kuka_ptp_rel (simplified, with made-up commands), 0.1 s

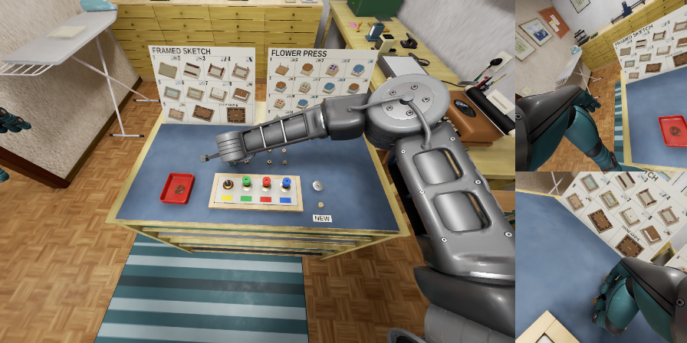R joints 108 22 -125 92 -115 60 -84, 629 -99 884, 0 0 -100, 97 -26 0, 3, tips 18 33 106, 18 59 108, 6 44 64, -10 42 57. L joints 99 53 -61 98 75 -98 40, 560 272 1213, 0 0 -100, -100 0 0, 96, tips 15 12 123, 21 -106 124, 4 -106 125, -13 -107 122. Torso joints 521. Base. Head -24 58. Camera 223 -28 1431, 49 -22 -85, -41 -91 0

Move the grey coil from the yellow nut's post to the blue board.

R: PTP_REL {A1 0.67, A2 0.26, A3 0.37, A4 0.36, A5 0.63, A6 0.47, A7 -0.51}
R: GRIP(14.1)
R: SET_thumb({thumb_x -0.1, thumb_y -2.9, thumb_z 1.0})
R: SET_index({index_x -0.2, index_y 3.4, index_z 0.0})
R: SET_middle({middle_x 0.0, middle_y -0.5, middle_z 3.0})
R: SET_ring({ring_x 0.0, ring_y -0.2, ring_z 2.7})
